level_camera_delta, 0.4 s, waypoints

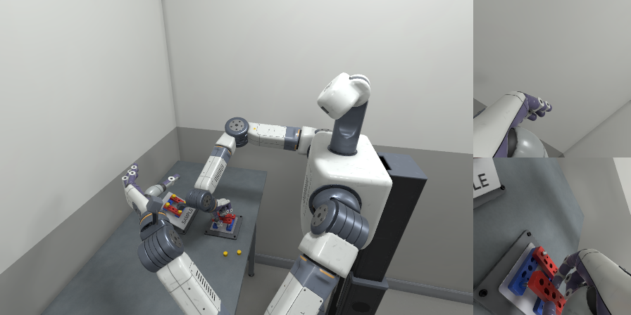R -50 733 787, 36 93 -8, 22 -1 98, 9, tips 18 30 106, 19 63 108, 7 45 63, -10 43 56, -22 42 51. L -218 359 568, 19 -13 97, 98 14 -17, 96, tips 15 12 123, 21 -106 124, 4 -106 125, -13 -107 122, -28 -104 102. Camera 784, 0 48 88, 100 0 0

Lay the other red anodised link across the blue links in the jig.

R500502498500500500491t499502499i500496498m500500500r500500500l500500500 L500499501500500500500
